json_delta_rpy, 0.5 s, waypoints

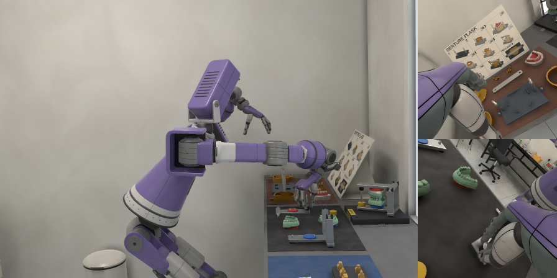R 516 -17 30, 0 0 -100, -89 -47 0, 11, tips 15 34 124, 21 60 125, 4 60 125, -12 54 122. L 319 419 292, 0 0 -100, -100 0 0, 96, tips 15 12 123, 21 -106 124, 4 -106 125, -13 -107 122. Base. Camera 344 -1876 558, -11 99 -12, 99 11 -6

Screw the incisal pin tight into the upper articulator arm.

{"right": {"position": {"x": -1.5, "y": -2.2, "z": -0.6}, "rotation": {"roll": -0.1, "pitch": -0.2, "yaw": -59.5}, "grip": 0.00, "thumb": {"thumb_x": 2.0, "thumb_y": 17.0, "thumb_z": -5.0}, "index": {"index_x": -1.0, "index_y": -10.0, "index_z": -3.0}, "middle": {"middle_x": 0.9, "middle_y": -5.1, "middle_z": -1.7}, "ring": {"ring_x": 0.0, "ring_y": -0.2, "ring_z": 0.0}}, "left": {"position": {"x": 0.1, "y": -0.2, "z": 0.1}}}
